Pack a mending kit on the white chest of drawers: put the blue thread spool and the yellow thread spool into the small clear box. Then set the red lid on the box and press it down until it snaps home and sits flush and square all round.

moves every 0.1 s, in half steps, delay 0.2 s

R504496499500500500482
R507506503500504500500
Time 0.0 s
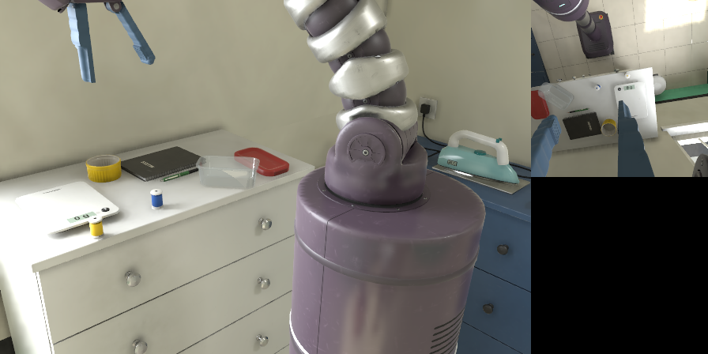C523 R413549497499600501425500434116e465460472

R511524508500510500467
R516544516500520500500
R519560521500530502481
R524570523500534500500
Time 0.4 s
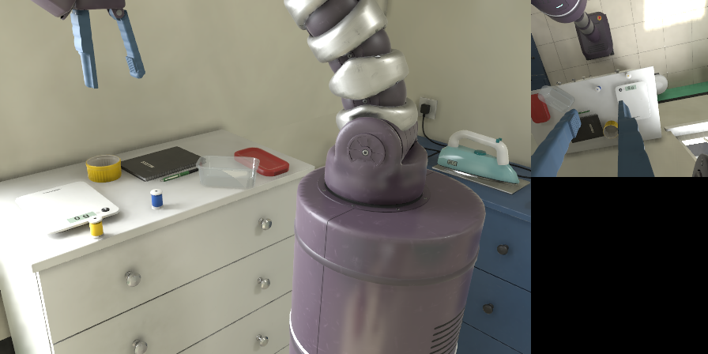C523 R414555499500600500420500440081e465462474

R524572523502534500475
R526576525502534500500
R524576525500534502500
R524574525500534502500
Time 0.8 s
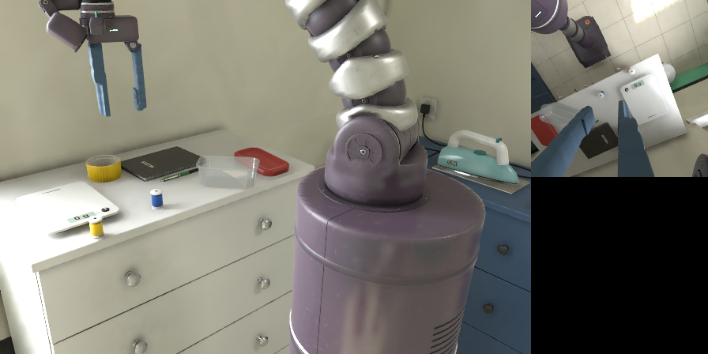C523 R419572504501600500407501463046e464468479

R526576525502534500500
R524576527502536502500
R526576525502534502500
R526576525500532500500
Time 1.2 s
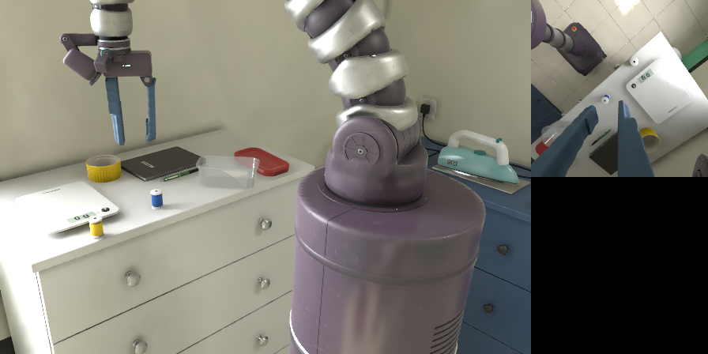C523 R423590510500600500401500489046e463477485

R524570527500528502500
R524558527502518502500
R524540523
R516522516
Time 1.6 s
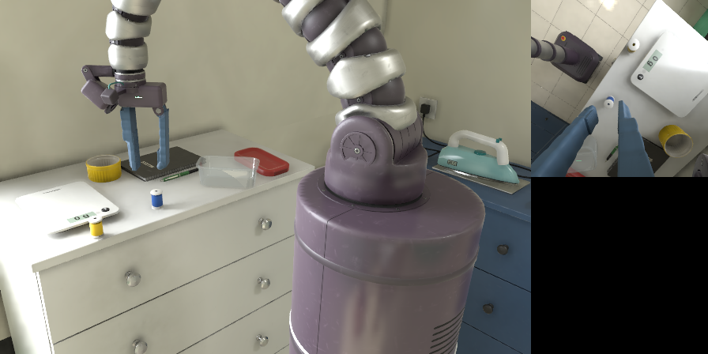C523 R429606516500600499400500509046e463486492

hold
R504498499
hold
R502498500500502500500
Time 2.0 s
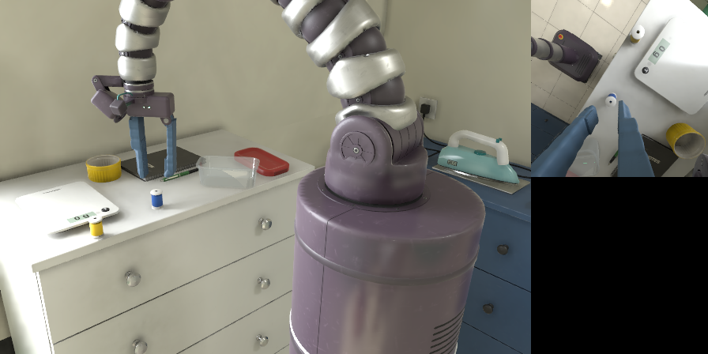C523 R430609518500600500400500509046e463488494

hold
R502500498
R506516497
R507532495
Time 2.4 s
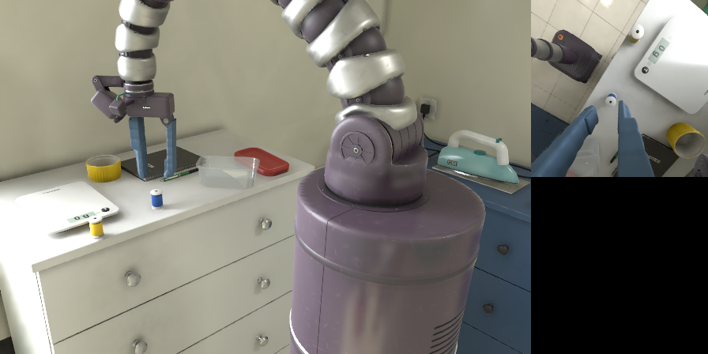C523 R430609518500600500400500510046e463488494

R506546497
R504550497
R504542499
R504528499
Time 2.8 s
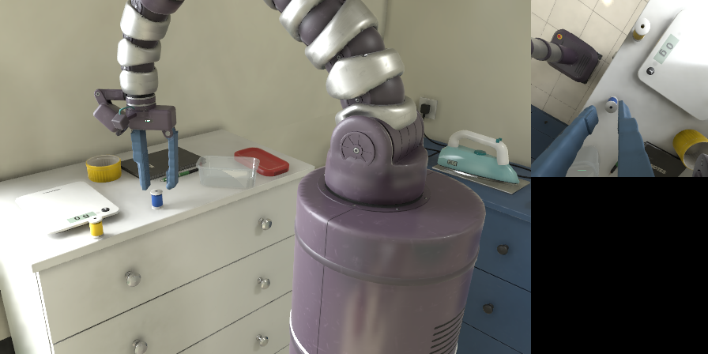C523 R431620517500600500400501510046e461495496

R508518499
R510506499
R508500499
hold
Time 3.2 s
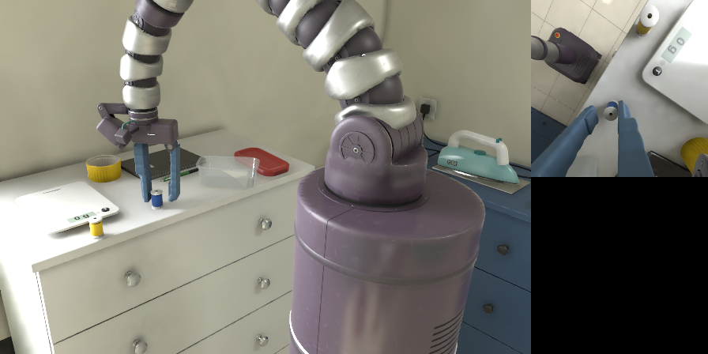C523 R432624517500600500400500510046e460498497

R504498497500500500460
R504496497500500500460
R504496497500500500460
hold
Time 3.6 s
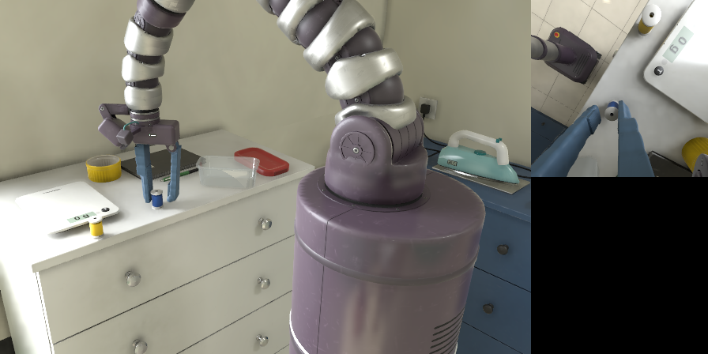C523 R433624517500600500400500510024e460498496

R502498500
hold
hold
hold
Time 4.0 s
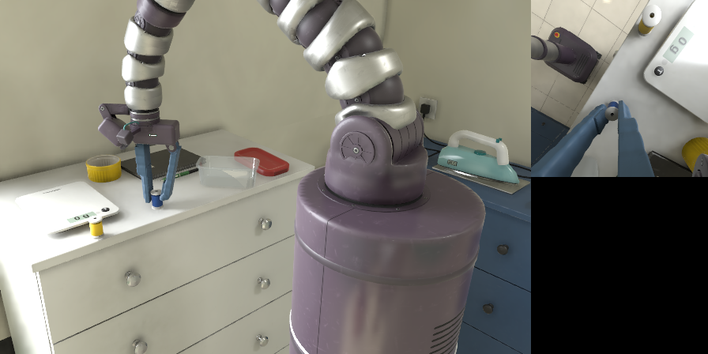C523 R433624517500600500400500510023e460498497

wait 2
R504496497
hold
R504496499
R504496499
hold
R502490500
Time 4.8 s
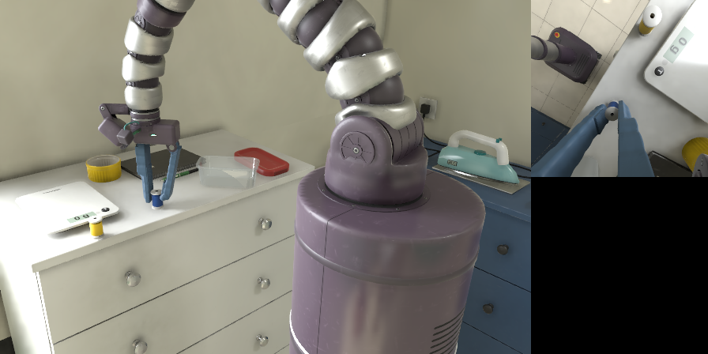C523 R433624517500600500400500510023e461498496

R502470500
R502444500
R507418505
R513406518
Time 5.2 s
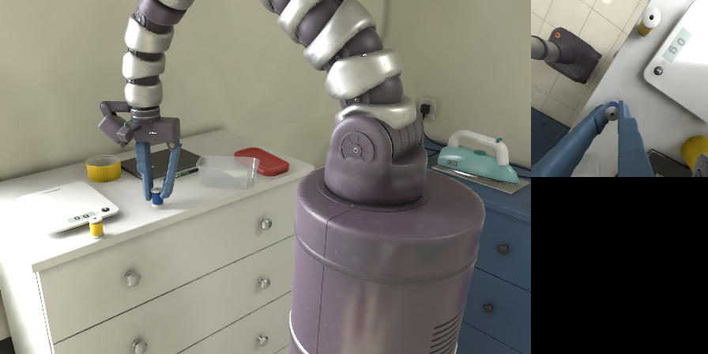C523 R433620517499600500400499510023e463493495

R532416540
R549438562
R560466576
R567486583
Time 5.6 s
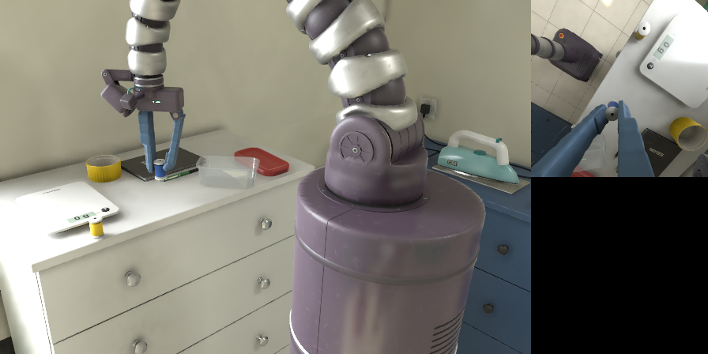C523 R438603523499600500400499510023e472482498

R567496583
R565496584
R567500583
R561508574
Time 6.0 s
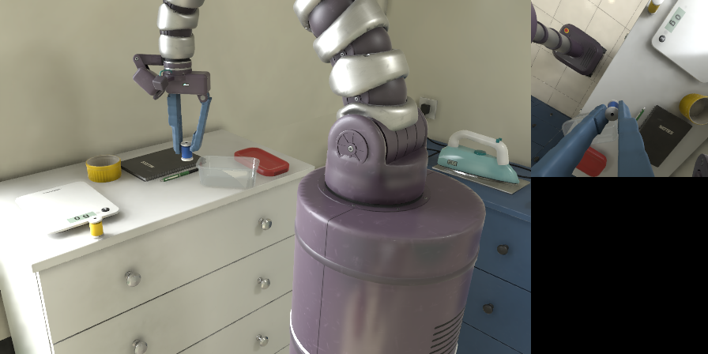C523 R453601540500600499400500510023e484482511

R544520552
R527524530
R512516512
hold
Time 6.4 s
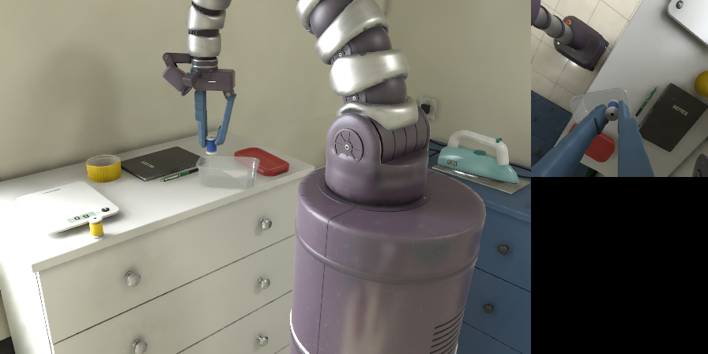C523 R464604554500600499400500510023e490487520

R500496500
hold
hold
hold
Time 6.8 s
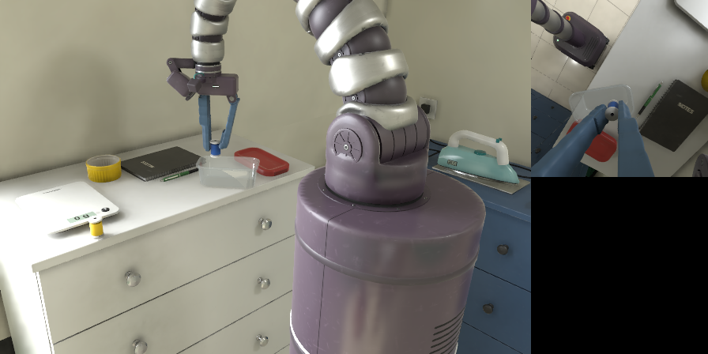C523 R465605555500600500400500510023e490487520

R500496498
hold
R500496498
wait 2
R499522496
R499548496500498500500
R499562496
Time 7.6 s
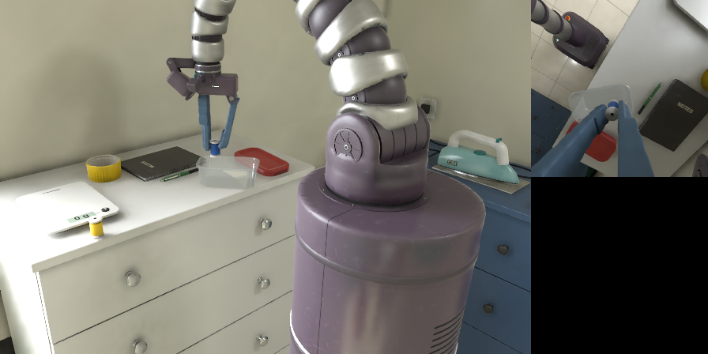C523 R464606555500600500400500510023e490488520

R500560498
R501550496502500502500
R502534498
R502514498
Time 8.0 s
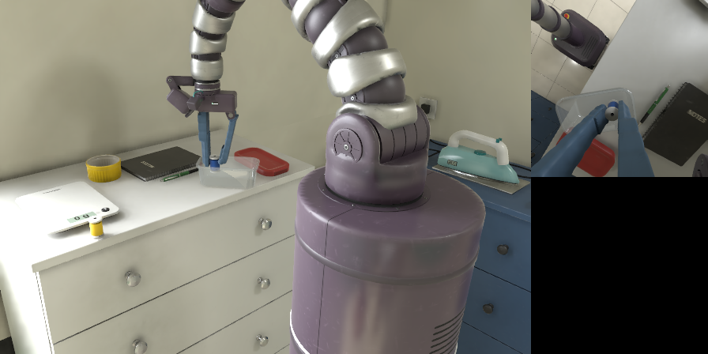C523 R464620555501600499400501509023e487498524

R504502497
hold
hold
hold
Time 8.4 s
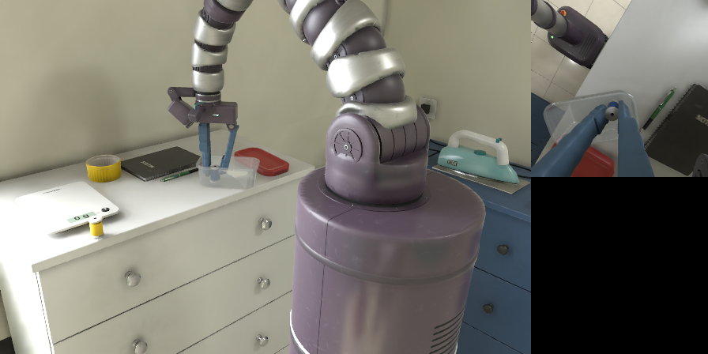C523 R464623555500600500400500509023e487499524

hold
R500496498500500500511
hold
hold
hold
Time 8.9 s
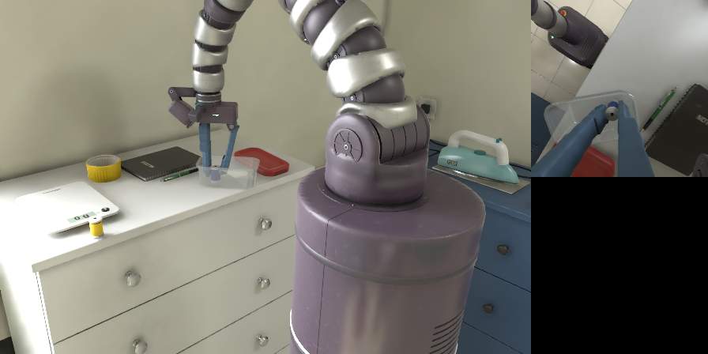C523 R464623555500600500400500509033e487499524

R502484498
R500460498
R497432496
R495412493
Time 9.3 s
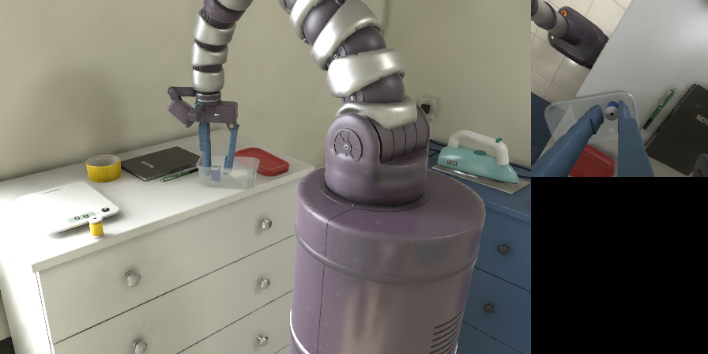C523 R464621555500600500400500509034e488496523

R480412477500500500503
R463430451
R447456429498500498505
R438482418
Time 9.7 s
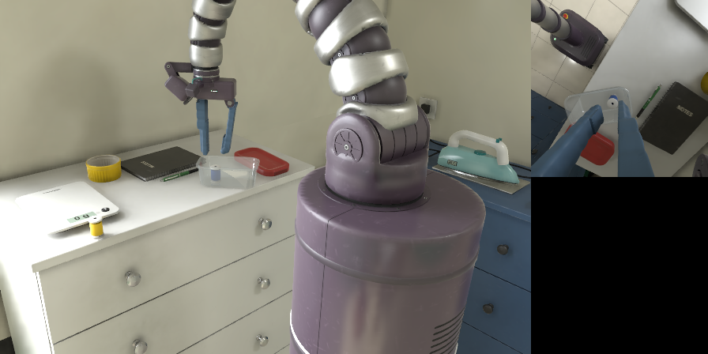C523 R461604551499600502400499509037e488484515

R435496416498500500503
R435498416498500500500
R433496415
R433496415
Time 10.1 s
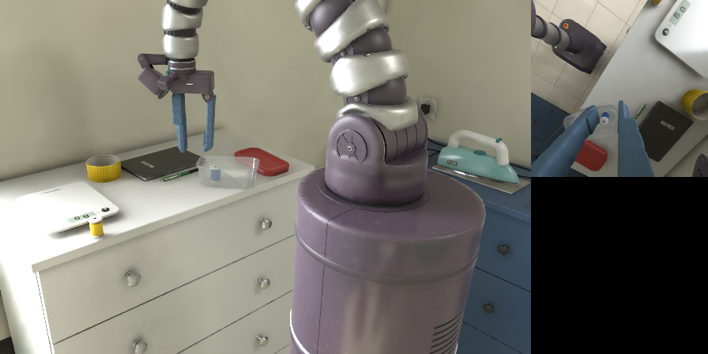C523 R448600534500600501400500509044e477481502

R435498414
R435498413
R437498416498500502503
R435496416
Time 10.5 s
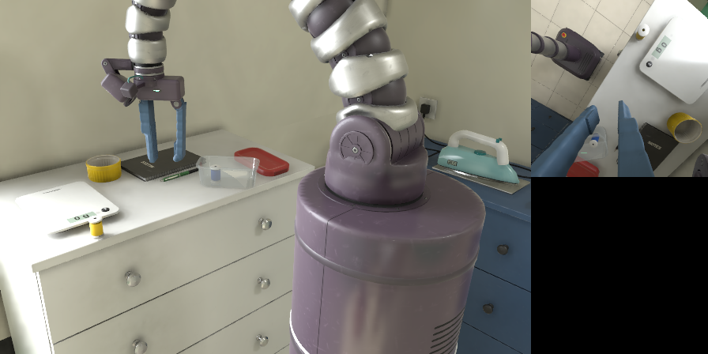C523 R433600516500600501400500509044e465481488

R435496416
R435498416
R437504416
R444514423
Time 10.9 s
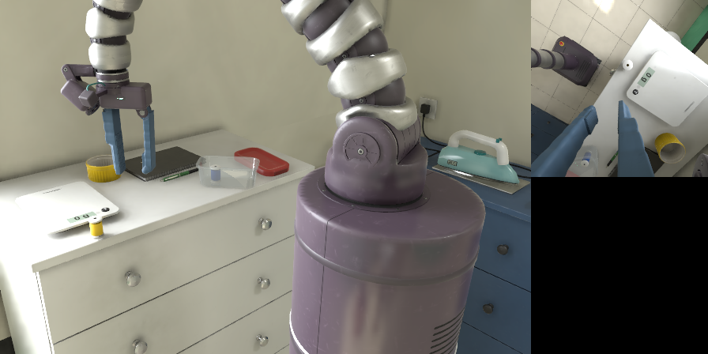C523 R418600498500600501400500509047e455483475

R457526442
R477538465
R494534485
R501516496
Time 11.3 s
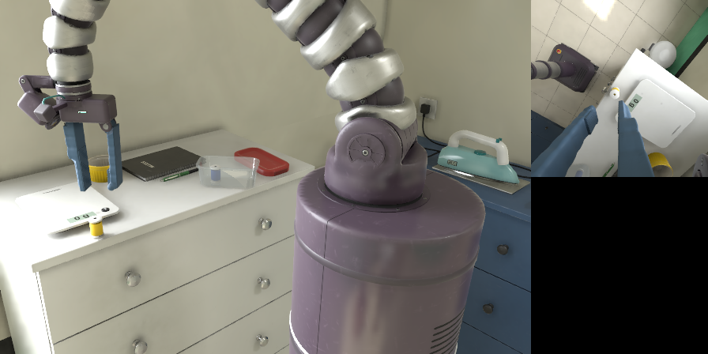C523 R406605484500600501400500509047e447489466

R504500499
hold
R502496500500500500500
hold
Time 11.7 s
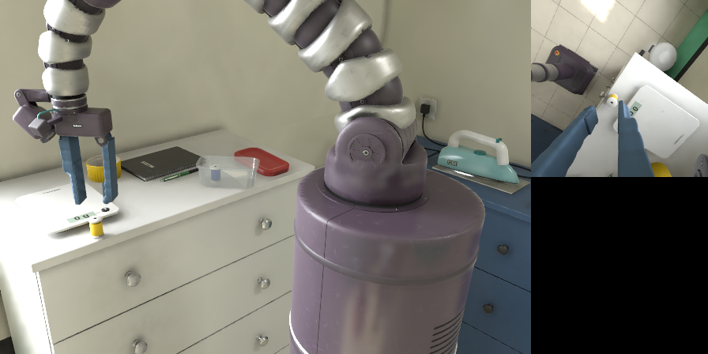C523 R406608482499600500400499509047e447490467

hold
hold
hold
R506496501
hold
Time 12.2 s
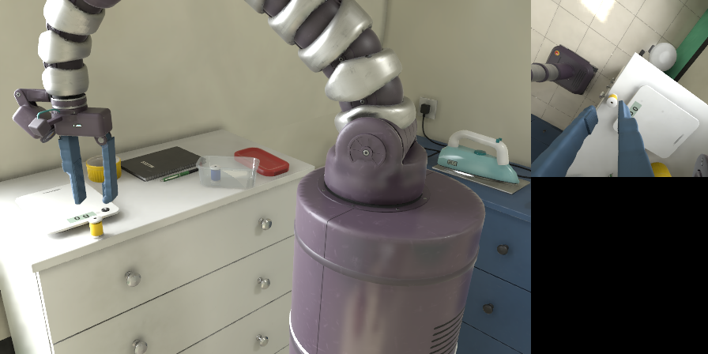C523 R406608483500600500400500509047e446490467

R504496501
hold
hold
R504514499500500500497
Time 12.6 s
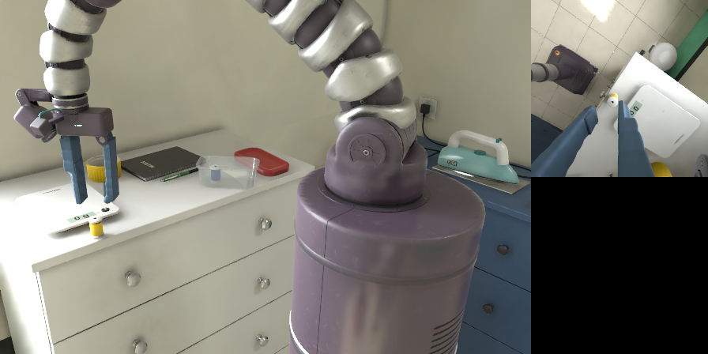C523 R406608483500600500400500509047e447490467

R504534499
R504548499
R506552499
R506544499
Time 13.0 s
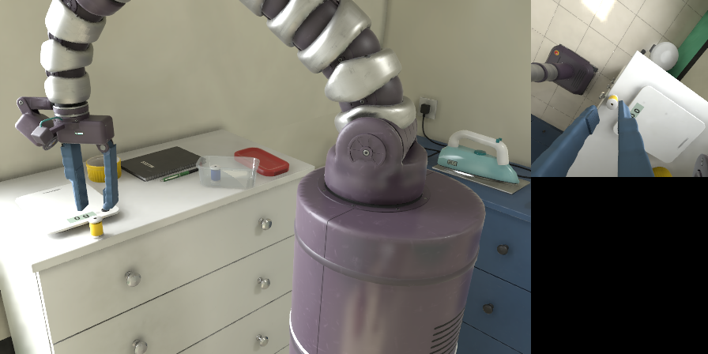C523 R406615483500600500400500509044e444495468

R504530499
R506516499
R510506499
hold
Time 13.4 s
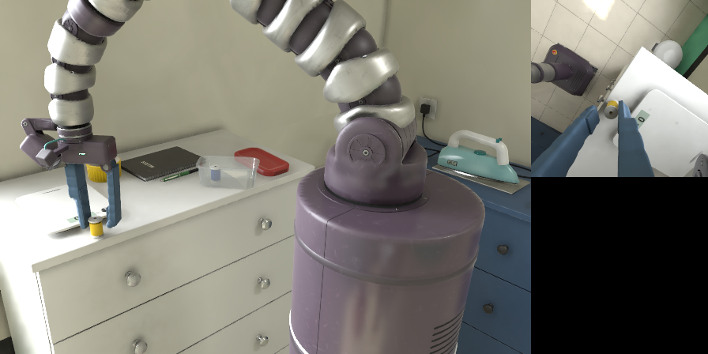C523 R407624483500600500400500509044e443500468

hold
R504496499
R504496499500502500460
R504496499500502500460
R504498501500500500460
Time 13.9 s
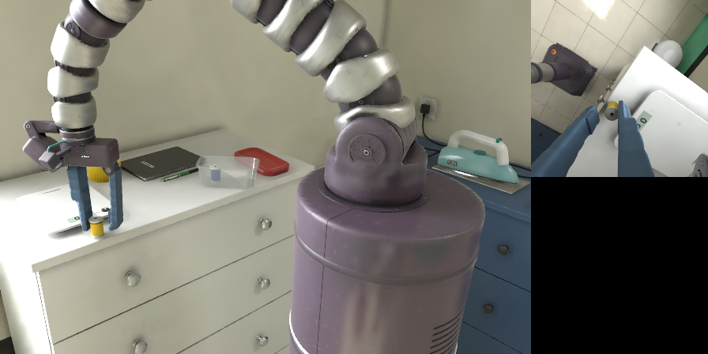C523 R407624482500600500400500509044e443500468

R502498502500498500468
hold
hold
R504498499
